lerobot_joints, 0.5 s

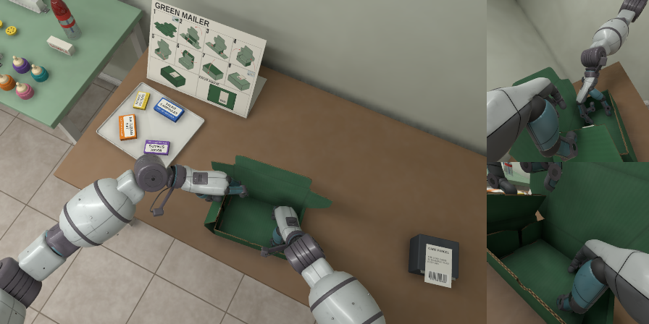R joints 53 41 -72 97 39 -45 48, 658 -77 23, -7 20 -98, 95 30 0, 37, tips 22 18 153, 21 97 155, 9 54 93. L joints 36 36 -33 97 87 -51 -48, 663 71 168, 18 -42 -89, -35 82 -46, 37, tips 23 -18 141, 22 -98 144, 9 -54 93. Torso joints 562. Base. Camera 340 -93 1260, 37 14 -92, 37 -93 0
{"right_j1.pos": 53.2, "right_j2.pos": 41.3, "right_j3.pos": -72.3, "right_j4.pos": 96.5, "right_j5.pos": 38.6, "right_j6.pos": -44.7, "right_j7.pos": 47.7, "right_grip.pos": 31, "right_thumb_x.pos": 22.1, "right_thumb_y.pos": 18.4, "right_thumb_z.pos": 153.2, "right_index_x.pos": 21.4, "right_index_y.pos": 97.5, "right_index_z.pos": 154.5, "right_middle_x.pos": 8.8, "right_middle_y.pos": 54.3, "right_middle_z.pos": 92.5, "left_j1.pos": 35.6, "left_j2.pos": 35.9, "left_j3.pos": -33.0, "left_j4.pos": 97.5, "left_j5.pos": 87.2, "left_j6.pos": -50.6, "left_j7.pos": -47.7, "left_grip.pos": 31, "left_thumb_x.pos": 22.7, "left_thumb_y.pos": -18.4, "left_thumb_z.pos": 141.3, "left_index_x.pos": 22.5, "left_index_y.pos": -97.5, "left_index_z.pos": 144.1, "left_middle_x.pos": 8.7, "left_middle_y.pos": -54.2, "left_middle_z.pos": 93.2, "t1.pos": 561.6, "forward.pos": 0.0, "left.pos": 0.0, "turn_left.pos": 0.0}

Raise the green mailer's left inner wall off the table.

{"right_j1.pos": 52.7, "right_j2.pos": 40.9, "right_j3.pos": -72.4, "right_j4.pos": 95.5, "right_j5.pos": 37.8, "right_j6.pos": -44.0, "right_j7.pos": 48.1, "right_grip.pos": 28, "right_thumb_x.pos": 23.9, "right_thumb_y.pos": 23.3, "right_thumb_z.pos": 153.9, "right_index_x.pos": 20.5, "right_index_y.pos": 99.3, "right_index_z.pos": 154.7, "right_middle_x.pos": 8.9, "right_middle_y.pos": 54.3, "right_middle_z.pos": 92.6, "left_j1.pos": 30.6, "left_j2.pos": 41.6, "left_j3.pos": -24.9, "left_j4.pos": 93.0, "left_j5.pos": 100.3, "left_j6.pos": -55.2, "left_j7.pos": -61.7, "left_grip.pos": 31, "left_thumb_x.pos": 22.7, "left_thumb_y.pos": -18.4, "left_thumb_z.pos": 142.3, "left_index_x.pos": 21.7, "left_index_y.pos": -97.7, "left_index_z.pos": 144.0, "left_middle_x.pos": 8.7, "left_middle_y.pos": -54.8, "left_middle_z.pos": 92.5, "t1.pos": 560.4, "forward.pos": 0.0, "left.pos": -0.1, "turn_left.pos": 0.0}
